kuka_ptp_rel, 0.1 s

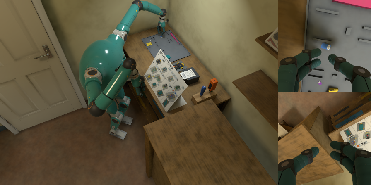R joints 102 79 -41 111 109 -113 -42, 391 -256 1236, 26 2 -97, -23 97 -4, 22, tips 0 -20 145, 12 19 146, -12 19 147. L joints 10 111 -51 69 -46 57 -80, 225 744 878, -2 1 -100, 79 -61 -2, 13, tips 0 16 146, 12 -15 146, -12 -15 146. Torso joints 475. Base. Camera 669 -943 2275, -23 53 -82, 93 35 -3

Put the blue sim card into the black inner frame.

R: GRIP(22.2)
L: PTP_REL {A1 0.03, A2 -0.05, A3 0.02, A4 -0.04, A5 -0.07, A6 0.03, A7 0.04}
L: GRIP(13.6)
